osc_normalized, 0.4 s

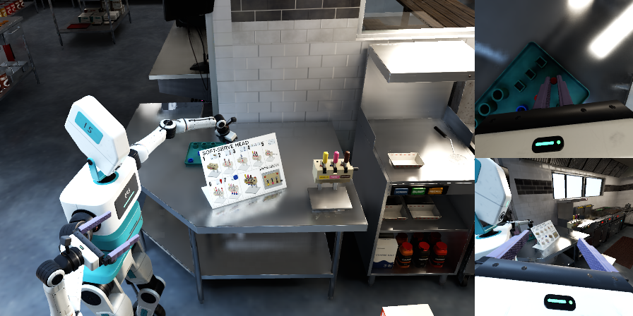R 273 -287 443, 43 90 -7, 87 -43 -23, 128. L 406 818 44, 20 32 -93, 85 -52 0, 17. Base. Camera 887 -1194 1397, -18 81 -56, 98 20 -4

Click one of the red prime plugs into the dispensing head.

[0.000, 0.000, 0.000, 0.000, 0.000, 0.000, -1.00, 0.000, 0.000, 0.131, 0.000, 0.000, 0.000, 1.00, 0.000, 0.000, 0.000]
